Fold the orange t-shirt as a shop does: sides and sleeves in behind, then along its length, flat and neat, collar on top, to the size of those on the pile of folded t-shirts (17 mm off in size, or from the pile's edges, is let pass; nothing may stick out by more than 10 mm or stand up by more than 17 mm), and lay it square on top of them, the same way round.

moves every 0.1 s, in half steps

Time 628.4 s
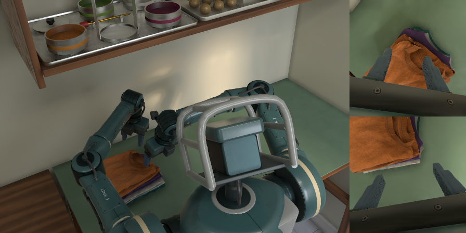C536 R478727496477593530578500562085e561673505 L453734527489598518590518460050e433689447

R508504500 L508516500497538505500
R508504500 L506516500497538505496
R508504500 L506514500496538507500
R508502500 L504514499496538507496
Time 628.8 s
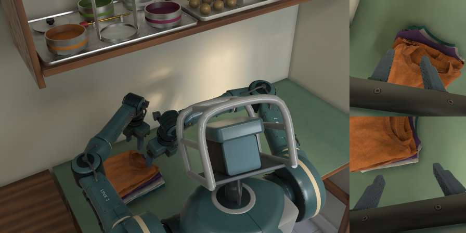C536 R480728496477593530578500562085e563673505 L454738527489598519574520436042e433691447

R508502500 L506516500496536507500
R508502500 L504516499497532505496
R506502500 L504514499497530505500
R504502499 L502510499497526503496
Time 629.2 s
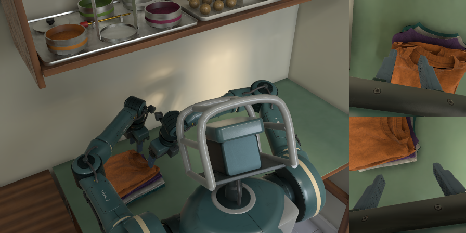C536 R481728496477593530578500562085e564674506 L455741527490598518556521420034e433692447

R504502501 L502508500497520503500
R504502501 L500506500498514501500
L500506500500510502500
L500504500500506502500
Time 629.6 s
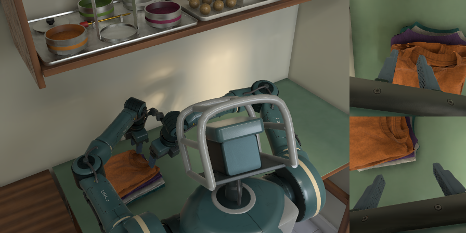C536 R482728496477593530578500562085e565674506 L455742527490598518548521415034e433693447

hold
hold
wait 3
L500502500
L502506500
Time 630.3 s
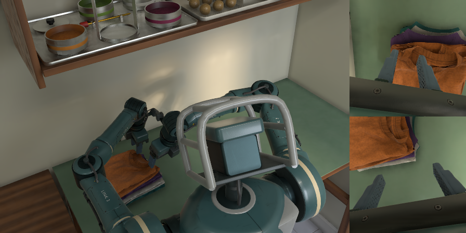C536 R482728496477593530578500562085e565674506 L455742527490598518547521414034e433693447

L502510500
L502512500
L502512500
L502512500
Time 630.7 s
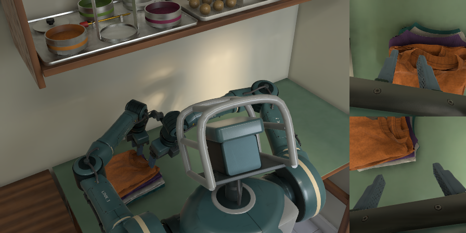C536 R482728496477593530578500562085e565674506 L456745527490598518547521414034e433694447

L502512500
L500512500
L500512500500502498500
L500512500
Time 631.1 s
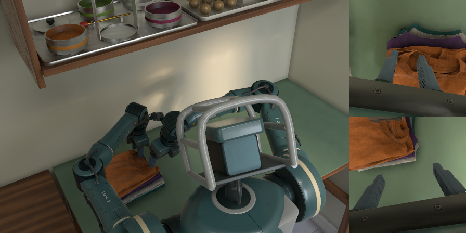C536 R482728496477593530578500562085e565674506 L456747527491598518547520414034e433695447

L500510500500500500500
L500510500
L500512500
L500512500
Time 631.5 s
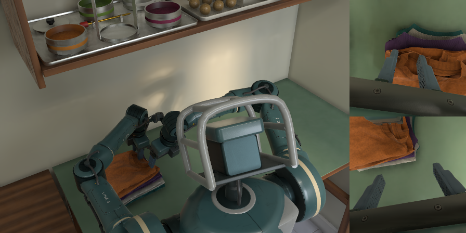C536 R482728496477593530578500562085e565674506 L456750527490598518547521414034e433696447

L500510500500500500497
L500510500500500500496
L500508500500500500490
L500506502500500500503
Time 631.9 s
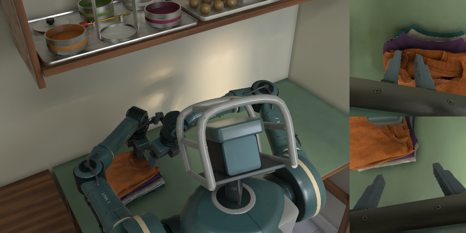C536 R482728496477593530578500562085e565674506 L456752527490598518547521414023e433697447

hold
hold
hold
hold
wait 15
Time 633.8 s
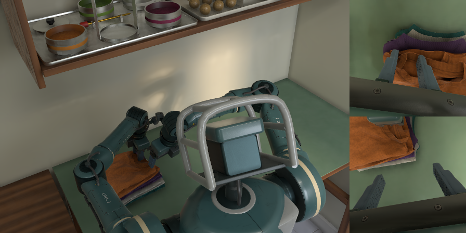C536 R482728496477593530578500562085e565674506 L456752527490598518547521414033e433697448

L500500500500500500497
L500500502
L499500504500500500497
hold
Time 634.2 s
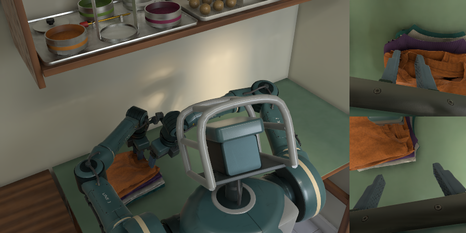C536 R482728496477593530578500562085e565674506 L456752527490598518547520414027e434697448

L497502503502500500497
L497502503
L497502503500500500497
L499500504
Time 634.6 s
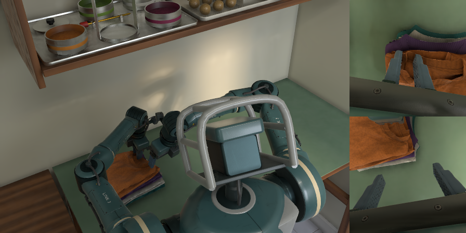C536 R482728496477593530578500562085e565674506 L455752528490598519547521414021e434697448

L499500504500500500497
L497500503
L497500503500500500497
hold
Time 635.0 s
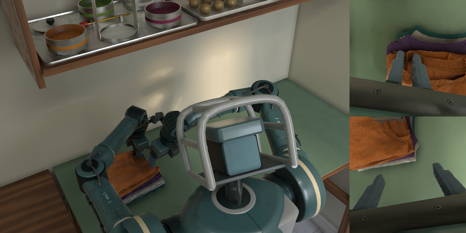C536 R482728496477593530578500562085e565674506 L455752529490598518547521414015e434697448

L499500504500500500497
hold
L500500502500500500497
hold
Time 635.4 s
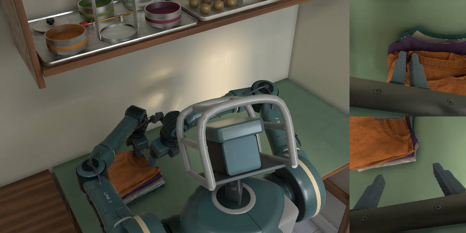C536 R482728496477593530578500562085e565674506 L455752529490598518547521414008e435697448

L500500500500500500497
hold
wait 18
L500500502500498500500
L500496502
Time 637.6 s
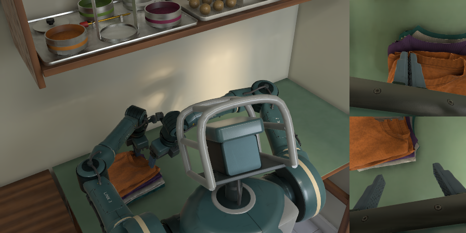C536 R482728496477593530578500562085e565674506 L455752529490598518547521414003e435697449

L502494500500496500500
L502492500500494500500
L503492503500492500500
L503492505500492500500
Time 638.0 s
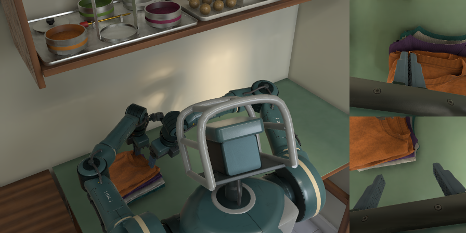C536 R482728496477593530578500562085e565674506 L455750530490598518551521416003e436697449

L505494505500492500500
L504496507500492500500
L506496508500492500500
L506496508500492500500
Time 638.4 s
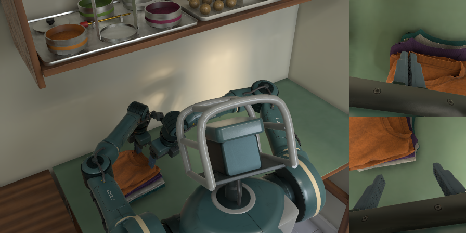C536 R482728496477593530578500562085e565674506 L456749531489598517555521419003e439696450

L506498508500492500500
L506500508500492502500
L506500508501492502500
L506502508502492500500
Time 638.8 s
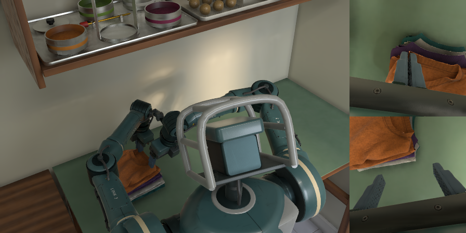C536 R482728496477593530578500562085e565674506 L457749533487598516560521423003e442696452

L507504506500492500500
L505506505500492500500
L505508505500492500500
L503508505
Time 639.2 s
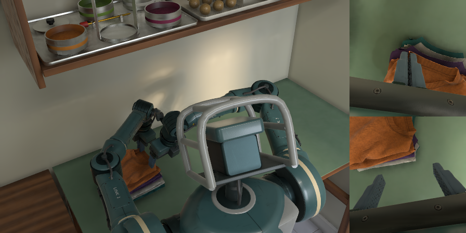C536 R482728496477593530578500562085e565674506 L458750534486598516564521426003e445696453

L503506503500496500500
L501504502500496500500
L502504500
hold
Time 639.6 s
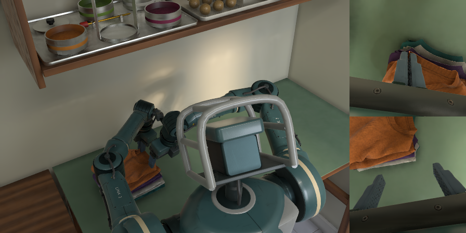C536 R482728496477593530578500562085e565674506 L459751534485598515566521428003e446697454

hold
hold
R499500498
R497502497
R491502494
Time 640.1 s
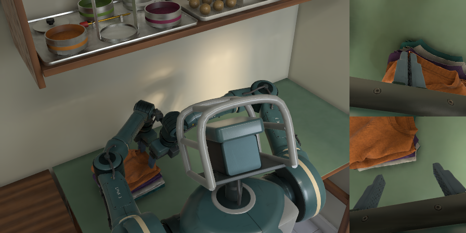C536 R482729495477593530578500562085e565674506 L459751534485598515566521428003e446697454

R487504493 L500500498
R482504489 L500502498500502500500
R479504486 L500502498
R475506485 L502502499500502498500
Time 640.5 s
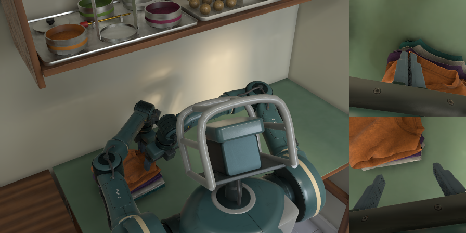C536 R478729493477593530578500562085e560674505 L459751534485598516565521427003e445697454

R475506485 L503502497500502498500
R475506484
R475506484 L500502498500502500500
R475506485 L500502498
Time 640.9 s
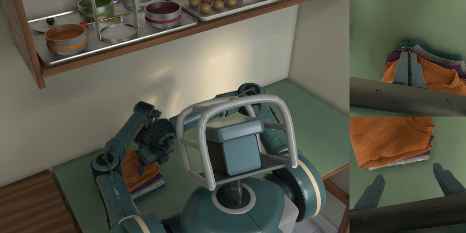C536 R472731489477593530578500562085e554674503 L460752533486598516564521426003e444697453

R475506485 L501502496500502500500
R475504485 L503500497500504500500
R477504484
R481504487 L500502498
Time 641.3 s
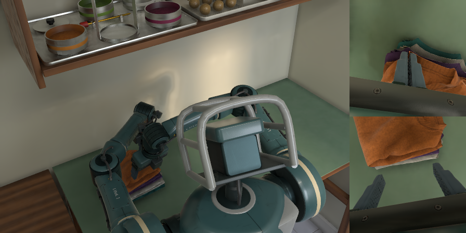C536 R467732486477593530578500562085e548675501 L460752533487598516563521425003e443697453

R485504492 L500502498
R489502495
R495500497 L500500500500502500500
hold
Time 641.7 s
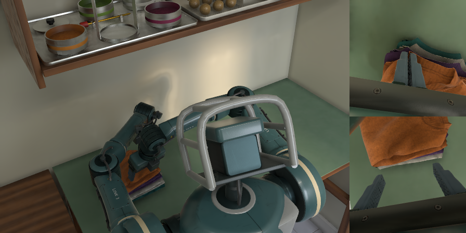C536 R465732485477593530579500562085e546675500 L460752533487598516562521425003e443697453

hold
hold
L500504500
R504500501 L500506502500500500508
R508500502 L500506500
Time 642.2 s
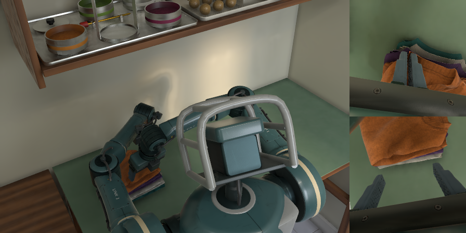C536 R466732485477593530578500562085e546675500 L460753533487598516562521425009e443698453

R512500503 L502502499500500500510
R516500504 L503500497
R520500503 L503500495500500500505
R524500504 L503500495
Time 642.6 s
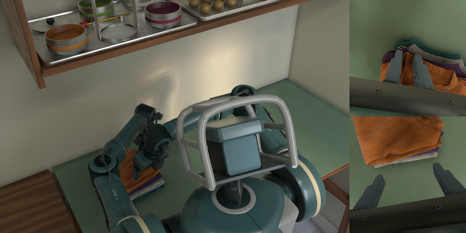C536 R470732486477593530578500562085e549675502 L461753532487598516562521424020e443698452

R526500504 L503500497500500500504
R526500504 L503500497
R526500504 L503500497
R526500504e524492504 L501498496
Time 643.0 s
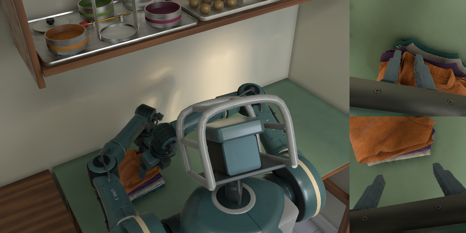C536 R475732487477593530578500562085e554675503 L461753531487598516562521425024e442698452

R526500504 L500494498
R526500502 L500488500
R526500502 L500484500
R524500504 L500478498
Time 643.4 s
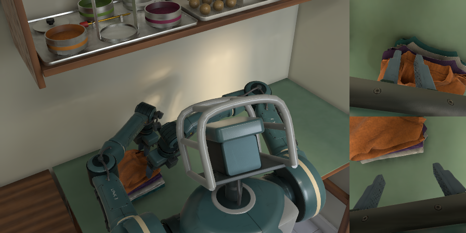C536 R480732488477593530578500562085e559674505 L461750531487598516562521425024e442697452

R522500503 L500474498498500500509
R518500502 L500468498497500497500
R514500503 L501464496495500497518
R508500502 L498462491493502496500
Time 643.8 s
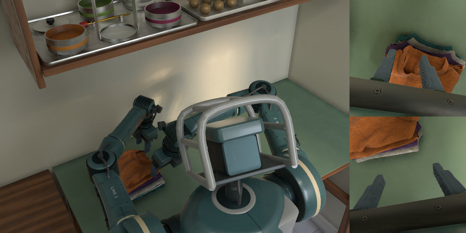C536 R484732488477593530578500562085e563674505 L461743530489598514562518424043e442693452

R506500501 L499464487493502494512
L497464487493502494500
L498464485493502494513
L498466483493502496500
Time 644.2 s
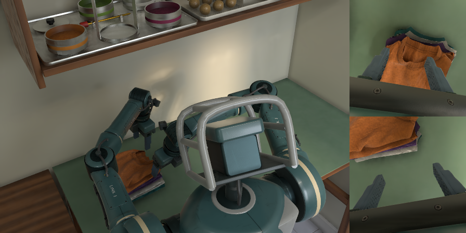C536 R484732488477593530578500562085e564674506 L461736527493599509562511422065e442690452

L494466482491502496513
L492468482491502494500
L492470482493502494509
L492472482493502496500
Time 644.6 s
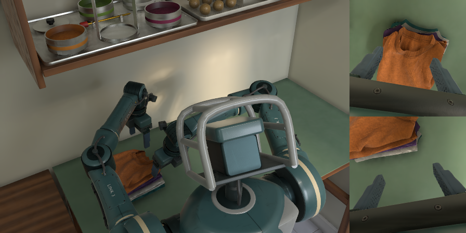C536 R484732488477593530578500562085e564674506 L460729523497600504561504421083e440687451

L492476484493502496505
L493480486
L493486488497500497500
L496490491
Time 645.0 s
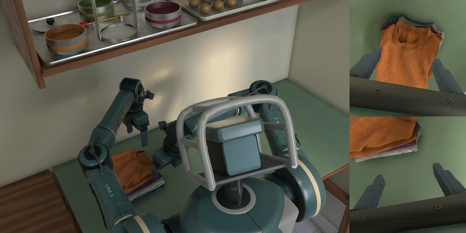C536 R484732488477593530578500562085e564674506 L458725520500600500560500420088e439685450

L497494495
L499498498
L498500500498500500503
hold
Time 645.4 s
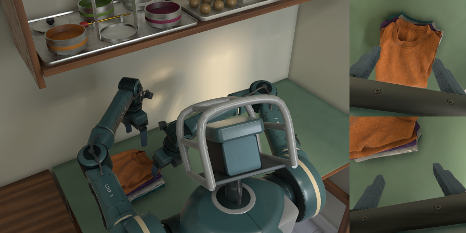C536 R484732488477593530578500562085e564674506 L458725520500600499560499420091e438684449

hold
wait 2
L499500498
L495500495500502500497
L490502489
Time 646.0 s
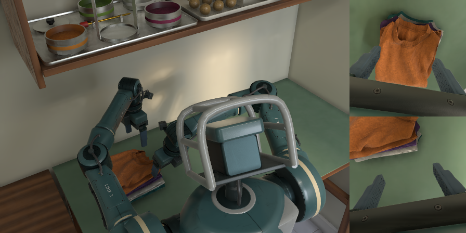C536 R484732488477593529578500562085e564674506 L457725519500600499560499420088e438684449

L485502484
L481502479
L475504475500500500497
L470508470
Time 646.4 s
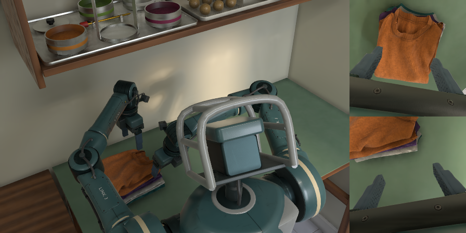C536 R484732488477593529578500562085e564674506 L454725515500600500560500420085e432685445

L469510468500500500497
L469512468
L469512468500500500497
L469514468
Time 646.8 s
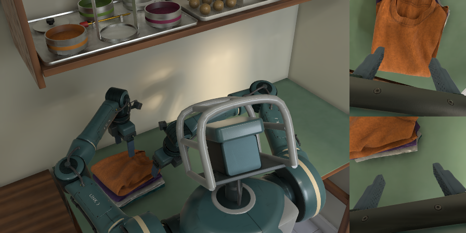C536 R484732488477593529578500562085e564674506 L447728508500600500560500420079e423687439

L471516468500500500497
L471520466
L469524466
L471528468
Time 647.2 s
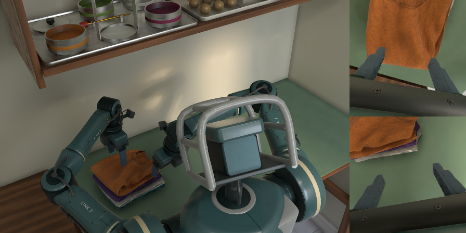C536 R484732488477593529578500562085e564674506 L441732501500600500560500420076e415690432

L476530473500500500497
L482530481
L489530487500500500497
L494526492
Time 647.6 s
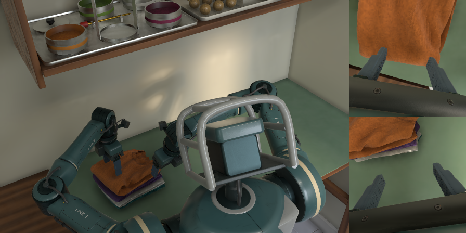C536 R484732488477593529578500562085e564674506 L437738496500600500560500420070e411694427

L495522495
L497518497
L498512500
hold
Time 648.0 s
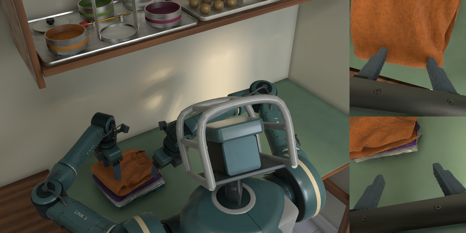C536 R484732488477593530578500562085e564674506 L436742495500600500560500420070e410695426

hold
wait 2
L502502500
L502504500
L500506498
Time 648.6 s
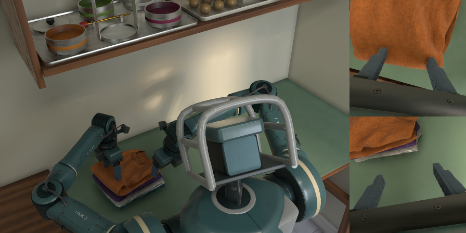C536 R484732488477593530578500562085e564674506 L437742496500600500560500420070e410696426

L500508498
L500510500
L500510500500500498503
L500508500500500498503
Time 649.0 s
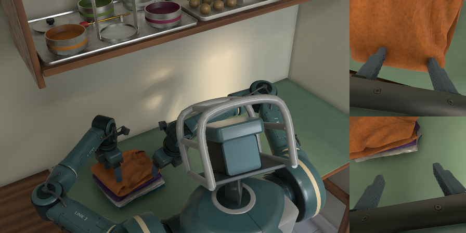C536 R484732488477593529578500562085e564674506 L437744495500600500560500420073e410697426

L500508500500500500500
L500508500
L502508499
L500508498
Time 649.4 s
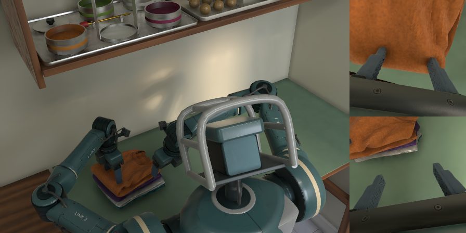C536 R484732488477593530578500562085e564674506 L437746495500600500560500420073e410697425

L500508500
L500508500
L502508500
L500510498
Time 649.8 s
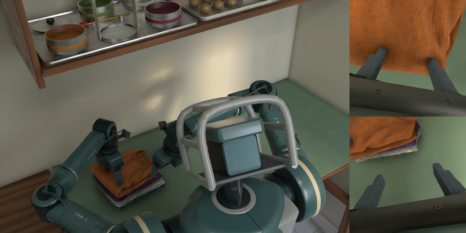C536 R484732488477593530578500562085e564674506 L437748495500600500560500420073e410698425

L500510498500500500503
L500510500
L502508500
L500508500
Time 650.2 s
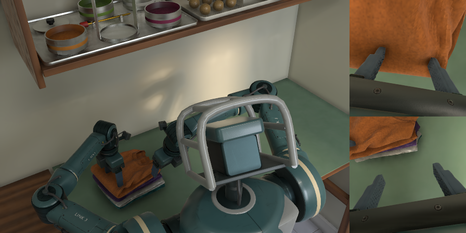C536 R484732488477593530578500562085e564674506 L437749495500600500560500420076e410699425

L500508498
L500510498
L500510500
L500508500
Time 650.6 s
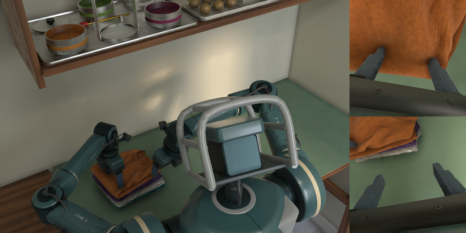C536 R484732488477593530578500562085e564674506 L437751495500600501560501420076e410700425

hold
hold
hold
L500504500499500498503
L500506500
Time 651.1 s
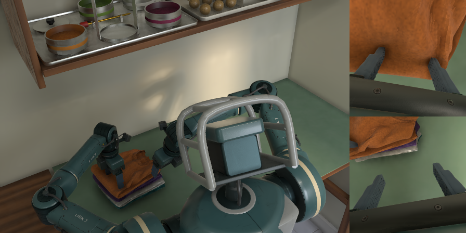C536 R484732488477593530578500562085e564674506 L437751495501600500560500420079e410700425

L500508498500500500504
hold
L500506498
L500506498
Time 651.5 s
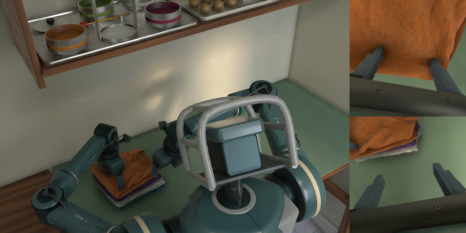C536 R484732488477593530578500562085e564674506 L437752495500600501559500420080e410700425

L501508496500500500504
L503508497
L500508498
L500508498498500500500
L500510498
hold
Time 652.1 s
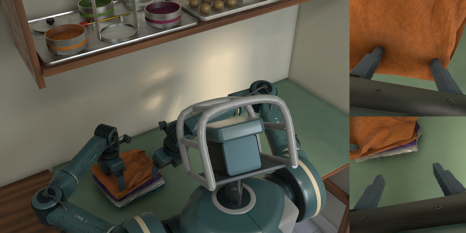C536 R484732488477593530578500562085e564674506 L438753494500600501559501420084e410700425

hold
L500510498
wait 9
R497502503
R495502505498500500496
R491502510
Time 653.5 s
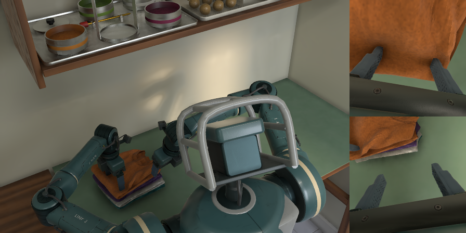C536 R484732489477593529578500562081e564674506 L438753494500600501559501420084e410701425

R488502514498500500496
R485504519497500497500
R480506524497500497496
R477508527497500497500
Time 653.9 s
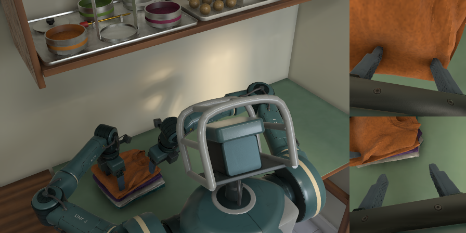C536 R480733493478594527578500562073e562675506 L438753494500600501559501420084e410701425

R477510527497500497496
R477512527495500497500
R477514527495500497496
R477514525497500497500
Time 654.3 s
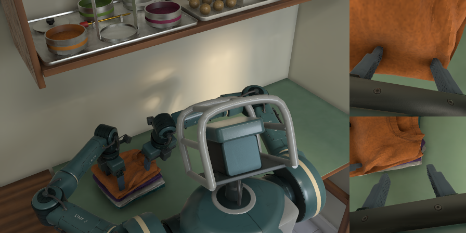C536 R475736499481595524578500562065e558678506 L438753494500600501559501420084e410701425

R478516523497500497496
R480518522497500497500
R480520522495500497496
R481522520
